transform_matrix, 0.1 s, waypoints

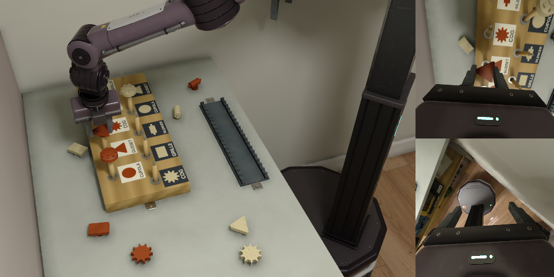R 278 -131 987, 0 0 -100, 0 -100 0, 110. L 487 545 914, 15 -14 -98, -68 -74 0, 37. Base. Camera -206 1250 1788, 34 -64 -69, -88 -48 0
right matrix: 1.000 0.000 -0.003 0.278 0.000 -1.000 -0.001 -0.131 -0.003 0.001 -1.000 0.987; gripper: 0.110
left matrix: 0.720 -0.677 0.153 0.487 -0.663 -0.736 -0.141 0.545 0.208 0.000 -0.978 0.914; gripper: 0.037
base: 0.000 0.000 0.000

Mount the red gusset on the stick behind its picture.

right matrix: 1.000 0.000 -0.001 0.279 0.000 -1.000 0.000 -0.130 -0.001 0.000 -1.000 0.988
left matrix: 0.721 -0.677 0.150 0.488 -0.663 -0.736 -0.138 0.545 0.203 0.000 -0.979 0.912; gripper: 0.059
base: 0.000 0.000 0.001
